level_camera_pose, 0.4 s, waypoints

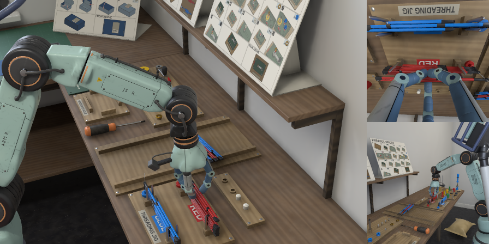R -7 876 1067, 8 100 -1, 16 0 99, 11, tips 0 -8 147, 7 3 146, -21 13 148. Base. Camera 952, -2 53 85, 100 4 0
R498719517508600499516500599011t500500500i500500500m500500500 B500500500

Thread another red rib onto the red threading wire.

R498723517508600498516500599001t500504498i495500498m508494497
